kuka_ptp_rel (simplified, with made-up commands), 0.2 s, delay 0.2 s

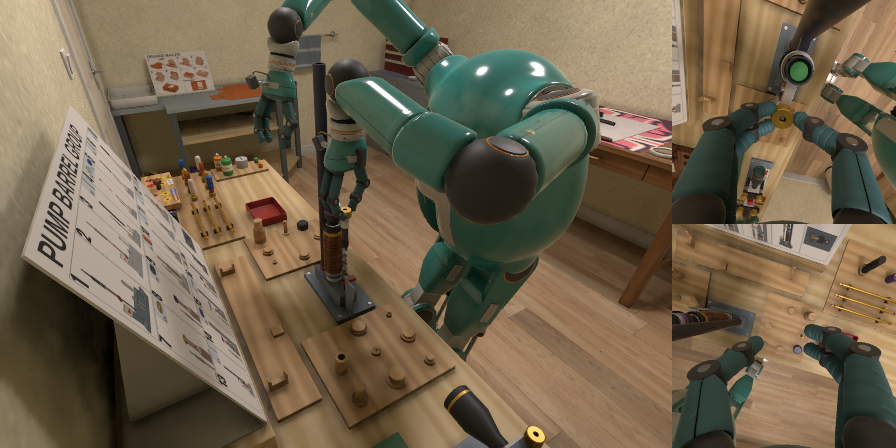R joints 143 53 -124 100 -52 52 -72, 498 -94 334, 22 15 -96, 57 -82 0, 45, tips 0 -32 145, 12 30 147, -12 30 147. L joints 87 60 -56 119 -83 99 -71, 386 141 262, 1 -1 -100, -87 -50 0, 18, tips 0 18 145, 12 -16 146, -12 -17 146. Torso joints 475. Base. Camera 542 733 617, -19 -82 -54, -97 23 -1

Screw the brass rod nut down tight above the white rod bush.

R: PTP_REL {A1 -0.01, A2 0.02, A3 -0.02, A4 0.05, A5 -0.01, A6 -0.03, A7 0.02}
R: GRIP(44.9)
L: PTP_REL {A1 1.36, A2 0.63, A3 -1.90, A4 -0.09, A5 0.61, A6 -1.54, A7 21.60}
L: GRIP(16.8)
